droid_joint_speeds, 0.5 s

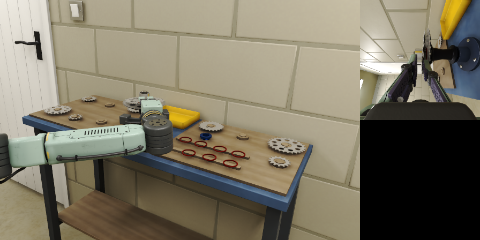R joints -47 72 88 96 18 -91 4, 931 155 142, 73 69 1, 1 1 -100, 12. Torso joints 618. Base. Camera 211 -384 424, 81 47 -35, 51 -86 3

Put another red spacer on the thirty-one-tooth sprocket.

[-0.06, 0.02, -0.07, 0.28, -0.13, -0.16, 0.17, 0.90, 0.000, 0.000, 0.000, 0.000]
